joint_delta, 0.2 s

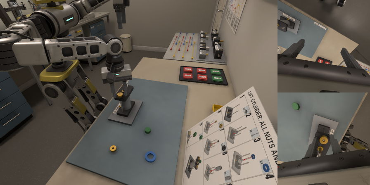R joints 96 70 -102 103 -89 83 108, 422 -355 151, 0 0 -100, -97 -26 0, 36. L joints 112 8 -83 82 -69 103 -102, 403 -26 359, 0 0 -100, 0 100 0, 110. Torso joints 430. Base. Camera 553 -843 526, -8 80 -60, 100 7 -5

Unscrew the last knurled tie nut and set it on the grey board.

R490500512500496504766500 B500500500
